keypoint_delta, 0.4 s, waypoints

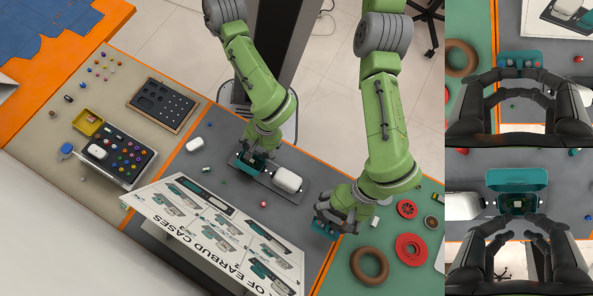R 104 788 295, -1 100 0, -86 -1 52, 18, tips 18 -17 146, 18 17 146, -18 16 147, -18 -17 147. L 278 767 90, -17 95 -25, -85 -1 53, 4, tips 19 10 131, 18 -10 131, -18 -6 129, -18 5 130. Base. Camera 853, 0 94 35, 100 0 0

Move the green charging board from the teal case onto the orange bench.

R500501500499499501506500497t500501500i500500500m500500500r500500500 L530522467504499496497499500t500493496i501512493m500508496r500492495 B500500500
